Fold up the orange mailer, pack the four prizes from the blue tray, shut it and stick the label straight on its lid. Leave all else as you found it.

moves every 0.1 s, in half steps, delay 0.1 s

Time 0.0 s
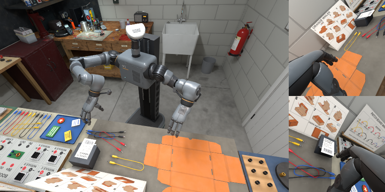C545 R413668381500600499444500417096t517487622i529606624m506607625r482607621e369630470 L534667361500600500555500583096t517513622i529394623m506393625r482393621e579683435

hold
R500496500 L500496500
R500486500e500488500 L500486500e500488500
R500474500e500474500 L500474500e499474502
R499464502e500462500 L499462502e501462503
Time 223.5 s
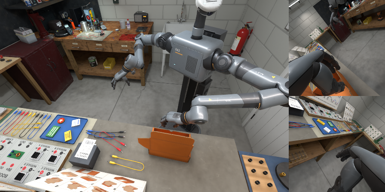C545 R443673461500600500402500481096t516488621i529606623m506607625r487540567e486626556 L524676369488599507585514450035t517479623i526428624m506427624r485427621e633602350

B500500415
B500500416
B500500418
B500500421
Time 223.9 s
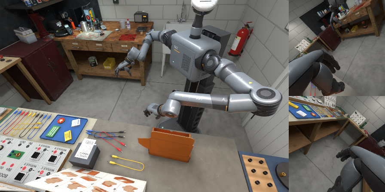C545 R445673496500600500400500506096t516488621i529606623m506607625r487540567e510626577 L501676387490599510570514430035t517479623i526428624m506427624r485427621e601602341

B500500424
B500500428
B500500432
B500500437
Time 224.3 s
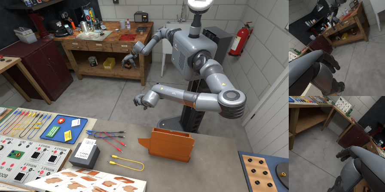C545 R455673527500600500404500529096t516488621i529606623m506607625r487540567e537626591 L484676408493599512552514416035t517479623i526428624m506427624r485427621e571602340

L501500498 B500500442
B500500447
R499500497 B500500453
B500500459
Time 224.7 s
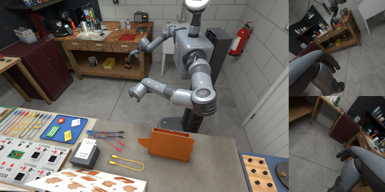C545 R467673548500600500411500546096t516488621i529606623m506607625r487540567e559626596 L474676426495599513536514408035t517479623i526428624m506427624r485427621e548602344

B500500466
B500500473
L501500498 B500500480
R499498497 B500500487
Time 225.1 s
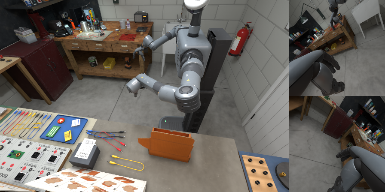C545 R475673560500600500416500555096t516488621i529606623m506607625r487540567e572626598 L470676438496599513526514404035t517479623i526428624m506427624r485427621e534602348

L499500497 B501500494
B505500499
B515500501
B528500501
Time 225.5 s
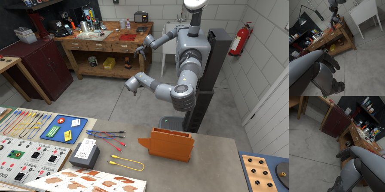C545 R477673562500600500418500557096t516488621i529606623m506607625r487540567e574626598 L468676440497599513524514404035t517479623i526428624m506427624r485427621e531602349

B540500501
L490504501 B550500500
B557500501
B561500501
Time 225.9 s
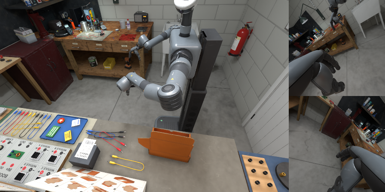C545 R461673564500600500418500557096t516488621i529606623m506607625r487540567e558626600 L452676442496599513524514404035t517479623i526428624m506427624r485427621e515602351

B562500501
B560500501
B554500501
B546500501
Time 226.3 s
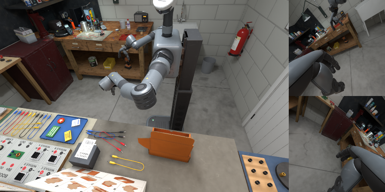C545 R434673566500600500418500557096t516488621i529606623m506607625r487540567e531626603 L426676444497599513524514404035t517479623i526428624m506427624r485427621e489602353

B535500501
B522500500
B509500500
B502500503
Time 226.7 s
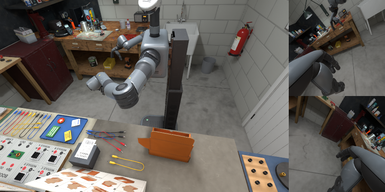C545 R417674568501600500417500556096t516488621i529606623m506607625r487540567e515626604 L409676445497599513524513404035t517479623i526428624m506427624r485427621e473602355

B499500510
B499500518
B500500525
R495502497 L497502498500498500500 B500500532
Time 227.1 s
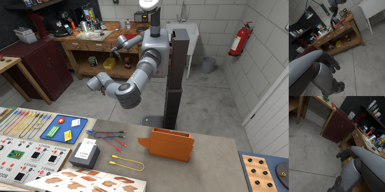C545 R416673565500600500416500554096t516488621i529606623m506607625r487540567e512626604 L411676443496599513527514405035t517479623i526428624m506427624r485427621e476602354

R497500498500498500500 B500500538
B500500544
B500500549
R501500498 L503500499 B500500555
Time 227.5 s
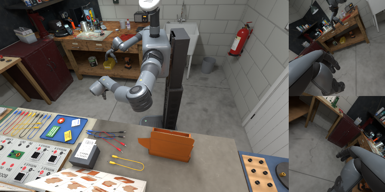C545 R406673553500600500410500544096t516488621i529606623m506607625r487540567e498626602 L415676431495599512538514408035t517479623i526428624m506427624r485427621e490602349

L501500498 B500500560
B500500565
B500500570
B500500574
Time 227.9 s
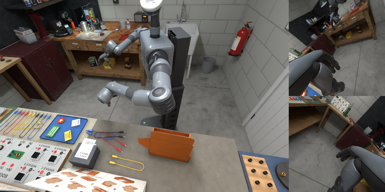C545 R394673531500600500404500527096t516488621i529606623m506607625r487540567e476626596 L425676412492599511553514417035t517479623i526428624m506427624r485427621e513602346

B500500577
B500500579
B500500582
R501500498 B500500584
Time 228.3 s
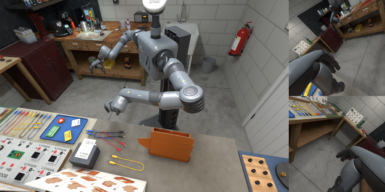C545 R386673500500600500400500505096t516488621i529606623m506607625r487540567e450626582 L442676392490599509571514431035t517479623i526428624m506427624r485427621e543602347

L503500499 B500500585
B500500585
B500500586
B500500585
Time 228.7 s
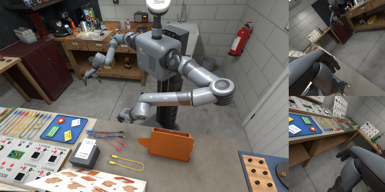C545 R384673465500600500402500480096t516488621i529606623m506607625r487540567e426626561 L466676375488599507586514451035t517479623i526428624m506427624r485427621e575601357

B500500583
B500500581
B500500579
B500500576
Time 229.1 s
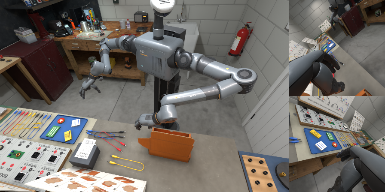C545 R391673431500600500410500456096t516488621i529606623m506607625r487540567e408626534 L494676364487599503596514474035t517479623i526428624m506427624r485427621e604601374

B500500572
R499500502 B500500568
B500500563
L497500501 B500500558
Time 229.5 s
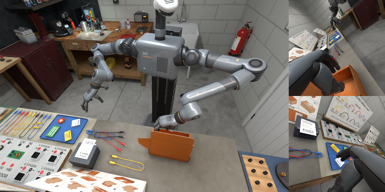C545 R404673404500600500422500437096t516488621i529606623m506607625r487540567e398626508 L519676361486599500599514495035t517479623i526428624m506427624r485427621e624601395

B500500552
B500500547
B500500541
R499500502 B500500534
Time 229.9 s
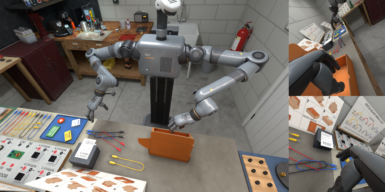C545 R418673386500600500433500425096t516488621i529606623m506607625r487540567e395626487 L538676362486599498598514511035t517479623i526428624m506427624r485427621e636602412

B500500527
B500500521
R497500501 B500500514
L498500499 B500500507
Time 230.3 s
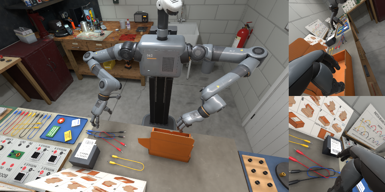C545 R426673377500600500440500420096t516488621i529606623m506607625r487540567e394626476 L548676364487599497597514520035t517479623i526428624m506427624r485427621e641602422

hold
hold
hold
hold
hold
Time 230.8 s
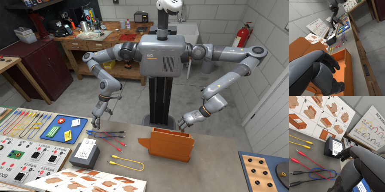C545 R427673376500600500441500419096t516488621i529606623m506607625r487540567e394626475 L549676364487599497597514521035t517479623i526428624m506427624r485427621e642602424

hold
hold
hold
hold
hold
hold
hold
hold
hold
L502500501
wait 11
L498500499
hold
hold
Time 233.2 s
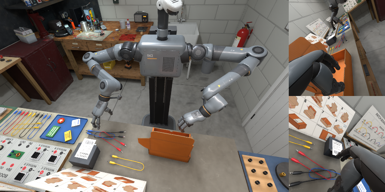C545 R427673376500600500441500419096t516488621i529606623m506607625r487540567e394626475 L549676364487599497597514521035t517479623i526428624m506427624r485427621e642602424

hold
hold
hold
hold
hold
hold
L502500501
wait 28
R494500499500502500500t500503502i500498501m500495500 L501498498
R461506500500514500500t500501501m500497500 L511496493500500504500
R424510503500528500500t500503501i500496501m500496500 L524494487499500509500
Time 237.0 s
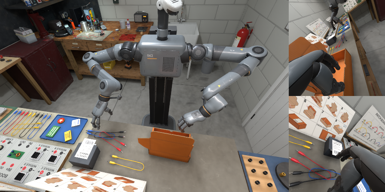C545 R427673376500600500441500419096t516488622i529606623m506606625r487540567e394626475 L549676364487599497597514521035t517479623i526428624m506427624r485427621e642602424

R406512504500534500500t500502501 L528494484498500511500
R404512505500536500500t500504501i500498500m500497500 L525494485498502511500
R405512503500536500500t500505501i500498500m500499500e501500510 L526494483498502511500
R406512501501536503500i500497500m500497500e499498502 L529494483498500511500
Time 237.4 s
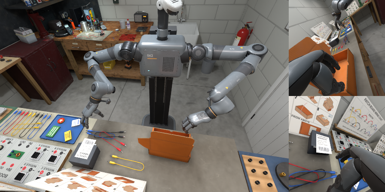C545 R408676377501600500424500436094t517491623i529602625m506602625r487540567e395627479 L554675361479598496596521521035t517479623i526428624m506427624r485427621e642600426

R406512501501536503500t500503501i500498501m500498500e500504496 L529494483498500511500
R406512501499534502500t500510501i500495501m500494500r500500498e501506491 L531494484498500511500
R406512501500534500500t500503500i500496500m500496500r500500499 L528494484497500512500
R406512501500536500500t500505500i500497500 L528494484497500512500
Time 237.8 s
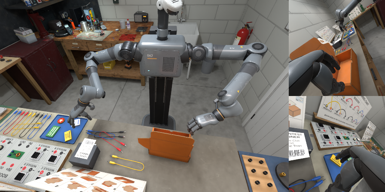C545 R387678377500600500409500458085t517497624i528598625m506599625r487540567e395627479 L560673357471596494594529520035t517479623i526428624m506427624r485427621e643599428

R407512503501536503500t500515501i500492501m500491500r500500498 L529494483498502511500
R405512503501534503500t500500499i500498499m500495500r500500501 L529494483498502511500
R406512501501534503500t500498499i500498499e500508469 L526494483498500511500
R407512503499534502500t500494498i500500499e498504464 L528494484498500511500
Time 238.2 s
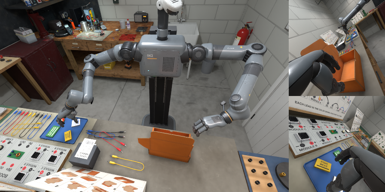C545 R367681378501600500401501483065t517509625i528591626m506591625r487540565e395630474 L566671353463593492591538519035t517479623i526428624m506427624r485427621e643600429

R415518502499528502500t500503500m500497500r500500499 L528500484497502512500e503532502
R422526502500524500500t500500499m500499500r500500501 L528506484498502515500e504546505
R426528502501522503500t500499500m500501500r500500501 L530510485497502517500
R429528502501520503500m500502500r500500501 L529508483497500517500e500554507
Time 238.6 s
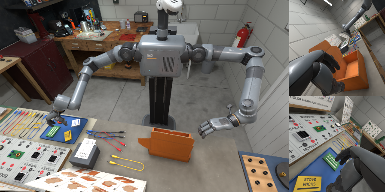C545 R348685378501600500400501506069t517505624i528591625m506589625r487540566e395632466 L572671350454589491587547517035t517479623i526428624m506427624r485427621e644606430

R427528501499518502500m500501500 L527508482497500517500e498566508
R432528501499518502500 L527508486498502515500e494564506
R460518501 L517504491498502511500
R487504499
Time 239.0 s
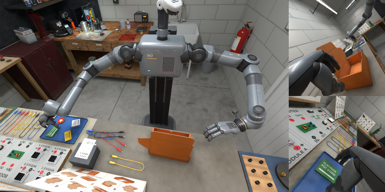C545 R332692379501600500402501521072t517502624i528591625m506591625r487540567e397635456 L578673346443582490580557515035t517479623i526428624m506427624r485427621e644619432

hold
R499498502 L499500502
R499506502500502500500
R497534498
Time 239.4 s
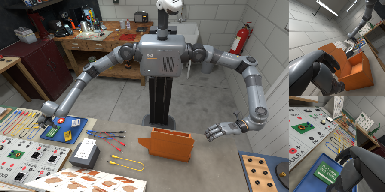C545 R330692379500600500402500522072t517502624i528591625m506591625r487540567e398635454 L579673346442581489579559515035t517479623i526428624m506427624r485427621e643621432

R494560494500500500500
R495558497
R498538499
R502518501
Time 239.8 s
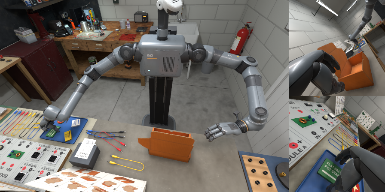C545 R329702378501600500403501522072t517502624i528591625m506591625r487540567e400639451 L578673346442581489579559515035t517479623i526428624m506427624r485427621e643621432

R501504503
hold
R501504498t500503500i500497500m500497500
R500502500t500508500i499492500m500491500
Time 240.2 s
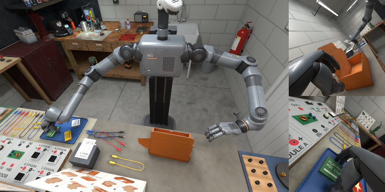C545 R330704378500600500403500522072t517502624i528591625m506591624r487540567e401640450 L579673346442581489579559515035t517479623i526428624m506427624r485427621e643621432

R500502500t500512500i499488500m500488500
Rt500511500i499488500m500488500
Rt500511500i499489500m500488500
Rt500499500i500499500m500501500
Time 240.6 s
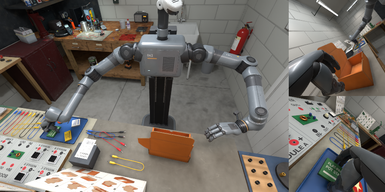C545 R330704378500600500403500522053t516511624i527580625m506581624r487540567e401640450 L579673346442581489579559515035t517479623i526428624m506427624r485427621e643621432

Rt501505500i500498500m500499500r500500499
R501504498t501512499i500496499m500497499r500500497
Rt501517498i500494499m500493498
Rt501515498i500493499r500500497
Rt501517498i499490499m500491498r500500497
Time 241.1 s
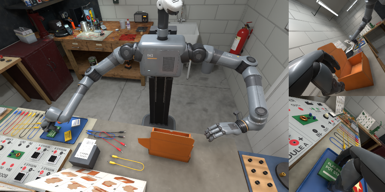C545 R330704378500600500403500522050t516512624i526579625m506580624r487540565e401640450 L579673346442581489579559515035t517479623i526428624m506427624r485427621e643621432

Rr500500497
Rr500500497
R500500500 L500500500
R500490500r500500497
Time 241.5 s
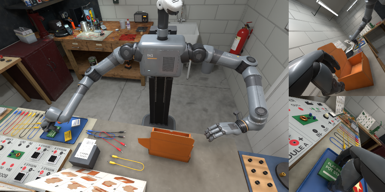C545 R329704378500600500403500523050t516512624i526579625m506579624r487540561e401640450 L579673346442581489579559515035t517479623i526428624m506427624r485427621e643621432

R500472500
R500438500
R504414505500498500500r500501498
R533426522500492500500e477464565
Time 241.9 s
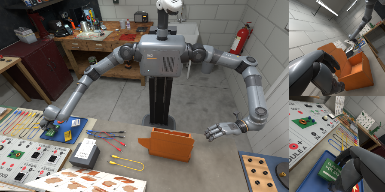C545 R329698378500600500403500523050t516512624i526578625m506579624r487540558e399638452 L578673346442581490579559515035t517479623i526428624m506427624r485427621e643621432

R567454543500484500500
R584466551501480498500r500502499 L499498502
R589468547501478498500
R598480519501476498500
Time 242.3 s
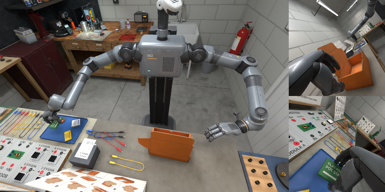C545 R341685385499600500401499513050t516512624i526578625m506579624r487542557e395631470 L578673346442581490579559515035t517479623i526428624m506427624r485427621e643621432

R608492491501474498500
R611496476501472498500e501494514 L501502498
R611498476502470497500e500496507
R611496478501472498500
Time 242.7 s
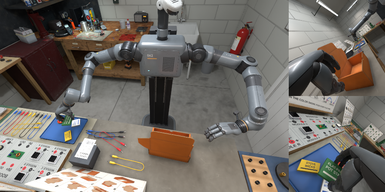C545 R364682386499600500400499493050t516512624i526578625m506579624r486543556e395628479 L578673346442581490579559515035t517479623i526428624m506427624r485427621e643621432

R612496481499472497500e500504496
R610496480499472497500e498500492
R608496479501472498500e499504483
R609496477501472498500e499510474
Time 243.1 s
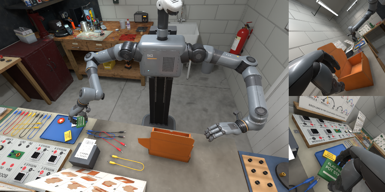C545 R388681381500600500404500472050t516512624i526578625m506579624r486543556e395628479 L579673346442581489579559515035t517479623i526428624m506427624r485427621e643621432

R609496477499472497500e501514468
R609496477499472497500
R608494479500472500500 L500498500
R611496478500472500500
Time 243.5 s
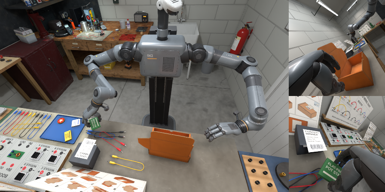C545 R412680376500600500412500453050t516512624i526578625m506579624r486543556e395631472 L578673346442581489579559515035t517479623i526428624m506427624r485427621e643621432

R611496478499470497500
R609496477499470497500e518532443
R609496477501472498500e523534435
R611494478501472498500e530536431
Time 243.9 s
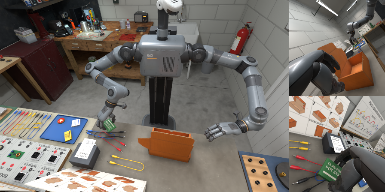C545 R436680371500600500424500435050t516512624i526578625m506579624r486543556e398639460 L578673346442581489580559515035t517479623i526428624m506427624r485427621e643621432

R610494480500472500500e534534432
R608494479498472499500e537530431
R609496477499472497500e542528430
R608496479501472498500e549524431
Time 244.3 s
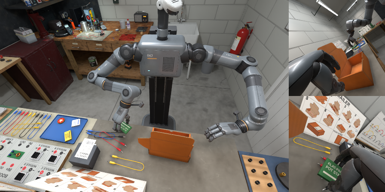C545 R460678367499600500440500420050t516512624i526578625m506579624r486543556e406646444 L578673346442581489580559515035t517479623i526428624m506427624r485427621e643621432

R608496479501472498500e552518433
R602498478498474499500e553514436
R595502473498478499500e554512441
R591504473501480498500e555508447
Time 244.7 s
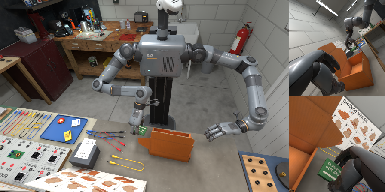C545 R483678362499600500457500410050t516512624i526578625m506579624r486543556e417651429 L579673346442581489579559515035t517479623i526428624m506427624r485427621e643621432

R591504473501480498500e556502450
R593504474498480499500e557500452
R590510475498480499500e556500457
R579538478e554508472
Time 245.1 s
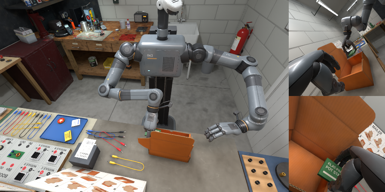C545 R503679356499600501471500404050t516512624i526578625m506579624r486543556e430652417 L578673346442581489580559515035t517479623i526428624m506427624r485427621e643621432

R562568482499496497500e548516487
R534574490e527516502
R508566498
R497560501
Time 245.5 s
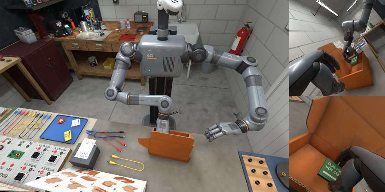C545 R517691351499600501477500403050t516512624i526578625m506579624r486543556e440654413 L579673346442581489579559515035t517479623i526428624m506427624r485427621e643621432

R497558501
R499544502t503517498
R498526499
R500512500500500500500
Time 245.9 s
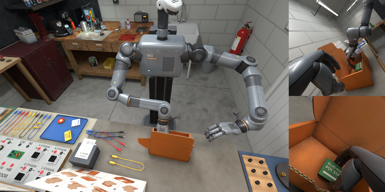C545 R517703351500600500477500403050t516512624i526578625m506579624r486543556e441657416 L578673346442581489579559515035t517479623i526428624m506427624r485427621e643621432

R499504502
hold
hold
Rt500513499i500493499m500494499
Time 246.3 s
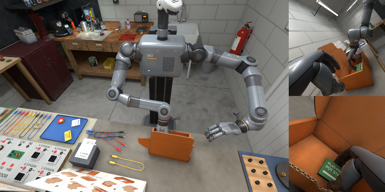C545 R517704351500600500477500403050t518512624i526578625m506579624r486543556e441657417 L578673346442581489579559515035t517479623i526428624m506427624r485427621e643621432

Rt500504500i500498500m500498500
Rt500499500i500501500m500501500
Rt500499500i500502500m500501500
Rt500499500i500502500m500502500
R500500500t500498500i500502500m500502500
Rt500495500i501507500m500506500r500499502
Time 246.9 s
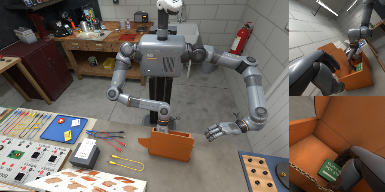C545 R517704352500600500477500403054t517510624i527580625m506581624r486543556e441657417 L579673346442581489579559515035t517479623i526428624m506427624r485427621e643621432

Rt500493500i501509500m500508500r500499505
Rt500496500r500499505
Ri500503500r500499505
R500494500r500499505
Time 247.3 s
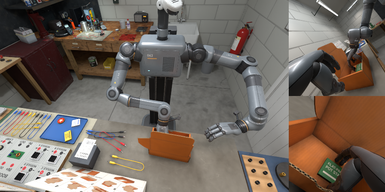C545 R517704351500600500477500403068t517504624i527589625m506588624r487542561e441657417 L579673346442581489579559515035t517479623i526428624m506427624r485427621e643621432

R500472500r500499504
R500448500r500499503e495484485
R500436500
R497434501r500500501
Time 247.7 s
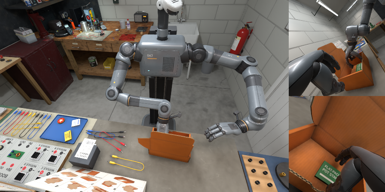C545 R517699352500600500477500403068t517504624i527589625m506589624r487541565e440656415 L579673346442581489579559515035t517479623i526428624m506427624r485427621e643621432

R488442504r500500501
R474448508
R468450511
R462454512
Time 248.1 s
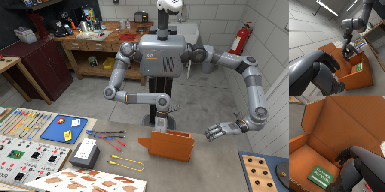C545 R513684353500600500477500403068t517504624i527589625m506589624r487540567e438653414 L579673346442581489579559515035t517479623i526428624m506427624r485427621e643621432

R443470517500506500500e456490518
R419488521500512500500e441492537
R407494526502514501500e433494549
R406494528502514501500e436492552
